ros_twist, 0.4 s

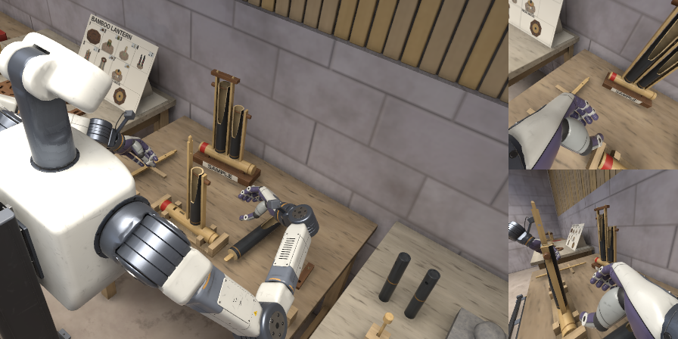R 534 -86 179, -32 68 -66, 74 62 27, 56, tips 15 11 124, 21 82 125, 4 83 125, -12 83 122, -28 85 110. L 506 277 161, 32 -67 -67, -68 -65 33, 26, tips 15 -27 124, 21 -67 126, 4 -68 125, -12 -69 122, -28 -71 109. Base. Camera -249 -607 1133, 64 41 -65, 61 -79 10

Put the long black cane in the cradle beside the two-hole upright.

right_twist: {linear: {x: 0.041, y: -0.013, z: -0.054}, angular: {x: -0.44, y: -0.33, z: 0.41}}
right_gripper: {position: 0.056}
right_thumb: {thumb_x: 0.000, thumb_y: 0.000, thumb_z: 0.000}
right_index: {index_x: 0.000, index_y: 0.000, index_z: 0.000}
right_middle: {middle_x: 0.000, middle_y: 0.000, middle_z: 0.000}
right_ring: {ring_x: 0.000, ring_y: 0.000, ring_z: 0.000}
right_little: {little_x: 0.000, little_y: 0.000, little_z: 0.000}
left_twist: {linear: {x: 0.029, y: 0.088, z: -0.053}, angular: {x: 0.43, y: 0.39, z: 0.41}}
left_gripper: {position: 0.027}
left_thumb: {thumb_x: 0.000, thumb_y: 0.000, thumb_z: 0.000}
left_index: {index_x: 0.000, index_y: 0.000, index_z: 0.000}
left_middle: {middle_x: 0.000, middle_y: 0.000, middle_z: 0.000}
left_ring: {ring_x: 0.000, ring_y: 0.000, ring_z: 0.000}
left_little: {little_x: 0.000, little_y: 0.000, little_z: 0.000}
cmd_vel: {linear: {x: 0.000, y: 0.000}, angular: {z: 0.000}}
